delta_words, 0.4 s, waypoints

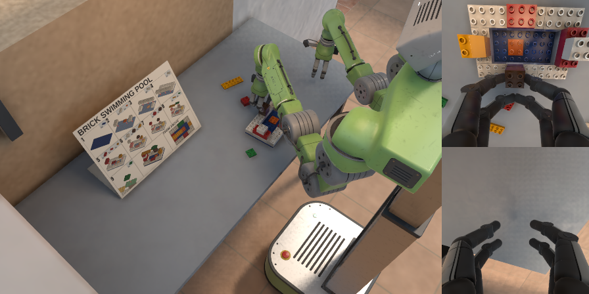R 418 1181 1203, 0 100 0, 29 0 96, 50, tips 19 -33 147, 18 33 147, -18 33 147, -18 -33 146. L 161 1183 1017, 0 100 0, -57 0 -82, 24, tips 18 19 146, 18 -21 146, -18 -5 140, -18 5 140. Base. Camera 1249, 0 82 57, 100 0 0

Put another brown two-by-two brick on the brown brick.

R right 0t500499501i500499500m500500500r500500500 L down 11 near 1 close 15t500465479i500550467m500530478r500471478 B500500500
